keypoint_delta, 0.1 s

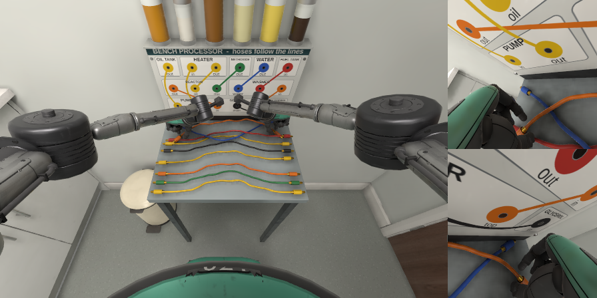R 200 559 514, 19 98 -6, 70 -9 71, 10, tips 15 29 124, 15 64 125, 6 44 75, -10 40 66, -21 39 60. L -164 551 483, -18 98 -7, 73 8 -68, 10, tips 15 -30 125, 16 -65 126, 6 -44 74, -10 -41 66, -22 -39 60. Base. Head 0 50. Camera 579, 0 80 60, 100 0 0

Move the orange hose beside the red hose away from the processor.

R500503500496501497503500504t500500500i500501500m500499500r500500500l500500499 L500503500t500500500i500501499m500500500r500500500l500500500 B500500500
